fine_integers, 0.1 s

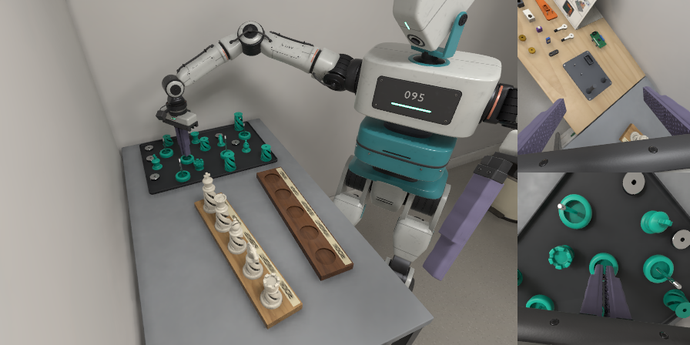R 350 -689 846, 0 0 -100, 2 -100 0, 5. L 701 187 1181, 55 -14 -82, 38 -83 40, 128. Camera 1008 80 1506, -65 -44 -62, -55 84 -1
34971,-68908,84578,31382,260,-33,470,70121,18663,118052,26524,7090,7474,12800

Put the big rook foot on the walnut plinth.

34628,-67819,86178,31377,251,-24,16,70123,18665,118051,26520,7092,7469,12800
